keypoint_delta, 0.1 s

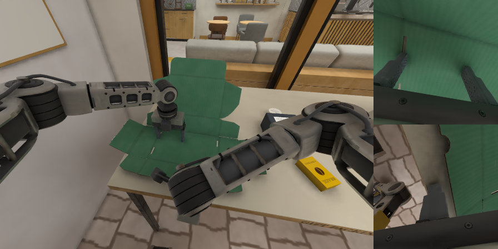R 20 429 161, 7 95 32, 21 -32 92, 0. L -66 430 389, 0 100 0, 98 0 -17, 90. Base. Head 5 43. Camera 445, 0 68 73, 100 0 0

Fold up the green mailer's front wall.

R501500503500500498500500498 L499514499504500496495500500 B500500500 E500500
